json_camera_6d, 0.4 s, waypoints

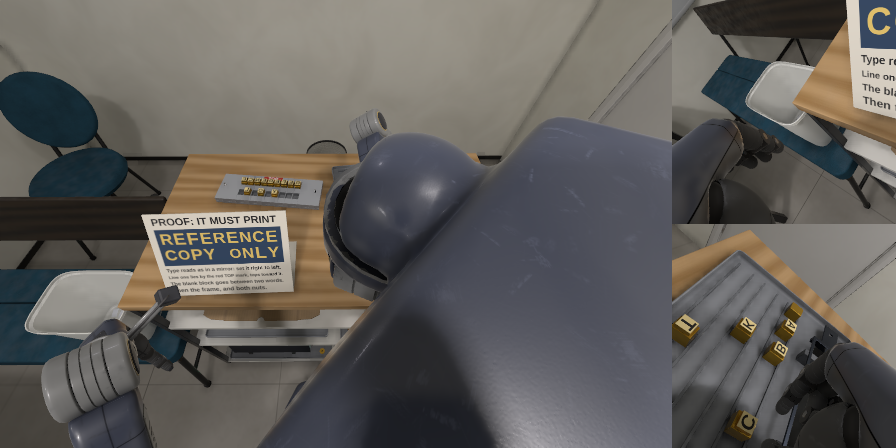R 185 -118 799, 0 59 81, 99 -10 7, 12, tips 15 28 124, 16 66 125, 7 44 74, -10 40 66, -22 39 59. L -353 230 501, 0 59 81, 88 38 -28, 96, tips 15 12 123, 21 -106 124, 4 -106 125, -13 -107 122, -28 -104 102. Base. Head -62 54. Camera 638, 0 -59 -81
{"right": {"position": [0.185, -0.118, 0.799], "rotation": [-0.120, -0.804, 0.583, 0.993, -0.096, 0.071], "gripper": 0.012, "thumb": [0.015, 0.028, 0.124], "index": [0.016, 0.066, 0.125], "middle": [0.007, 0.044, 0.074], "ring": [-0.010, 0.040, 0.066], "little": [-0.022, 0.039, 0.059]}, "left": {"position": [-0.353, 0.230, 0.501], "rotation": [0.468, -0.715, 0.519, 0.884, 0.379, -0.276], "gripper": 0.096, "thumb": [0.015, 0.012, 0.123], "index": [0.021, -0.106, 0.124], "middle": [0.004, -0.106, 0.125], "ring": [-0.013, -0.107, 0.122], "little": [-0.028, -0.104, 0.102]}, "base": [0.000, 0.000, 0.000], "head": [-1.083, 0.943]}

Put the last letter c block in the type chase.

{"right": {"position": [0.183, -0.119, 0.825], "rotation": [-0.122, -0.803, 0.583, 0.993, -0.098, 0.072], "gripper": 0.014, "thumb": [0.015, 0.028, 0.124], "index": [0.015, 0.066, 0.126], "middle": [0.007, 0.044, 0.074], "ring": [-0.010, 0.040, 0.065], "little": [-0.021, 0.039, 0.058]}, "left": {"position": [-0.353, 0.230, 0.502], "rotation": [0.468, -0.716, 0.518, 0.884, 0.379, -0.275], "gripper": 0.096, "thumb": [0.015, 0.012, 0.123], "index": [0.021, -0.106, 0.124], "middle": [0.004, -0.106, 0.125], "ring": [-0.013, -0.107, 0.122], "little": [-0.028, -0.104, 0.102]}, "base": [0.000, 0.000, 0.000], "head": [-1.081, 0.942]}
